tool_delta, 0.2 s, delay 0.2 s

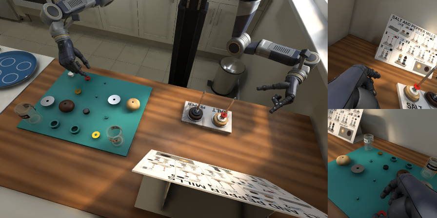R -308 540 574, 47 88 0, 1 0 -100, 21, tips 15 22 124, 15 72 125, 6 44 74, -10 40 66, -21 39 60. L 456 512 429, -86 50 -10, -11 0 99, 72, tips 15 12 123, 15 -106 124, 6 -44 74, -10 -40 66, -22 -39 59. Base. Camera 1463, 6 82 57, 100 -7 0

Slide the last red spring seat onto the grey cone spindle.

R480495510500500500501t500500500i500500500m500500500r500500500l500500500 L500500500500500500499t500500500i500500500m500500500r500500500l500500501 B500500500
